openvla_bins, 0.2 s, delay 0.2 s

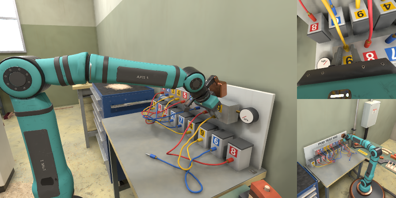R 297 71 735, 60 65 47, -41 -25 88, 26. Camera 479, -2 -96 -28

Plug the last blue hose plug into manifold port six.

123 122 124 128 128 128 63
